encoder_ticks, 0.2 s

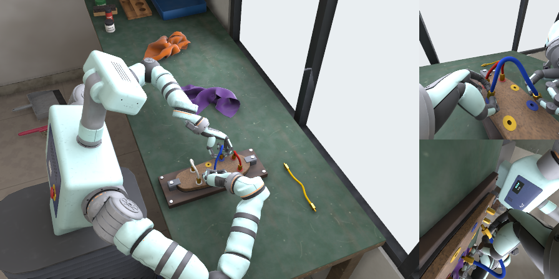R joints 61 67 -35 112 -61 79 13, 459 -92 70, 26 87 -42, -96 29 0, 2, tips 16 27 91, 15 46 92, 5 38 53. L joints 85 54 -62 124 -151 59 -91, 510 -43 52, -12 -70 -70, -99 17 0, 3, tips 15 -27 91, 18 -47 91, 6 -38 52. Torso joints 99. Base. Camera 149 -820 1084, 25 62 -74, 93 -38 0
2738,2811,1647,3320,1349,2952,2197,2,16,27,91,15,46,92,5,38,53,3013,2658,1344,3457,333,2719,1015,3,15,-27,91,18,-47,91,6,-38,52,99,0,0,2048

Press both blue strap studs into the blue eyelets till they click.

2751,2797,1637,3306,1341,2953,2199,0,17,38,86,18,35,84,5,38,53,3012,2658,1343,3455,334,2718,1015,0,15,-40,84,18,-37,85,6,-38,52,99,0,0,2048
